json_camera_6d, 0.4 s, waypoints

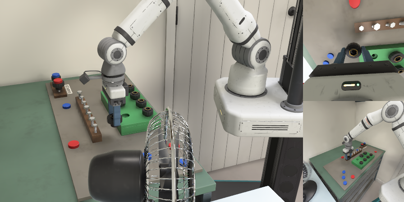R -119 54 1140, -1 90 44, -35 -41 84, 49. Camera 658, 1 -89 -45
{"arm": {"position": [-0.119, 0.054, 1.140], "rotation": [-0.938, 0.140, -0.317, -0.347, -0.415, 0.841], "gripper": 0.049}}

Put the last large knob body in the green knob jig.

{"arm": {"position": [-0.097, 0.020, 1.214], "rotation": [-0.941, 0.140, -0.307, -0.337, -0.415, 0.845], "gripper": 0.037}}
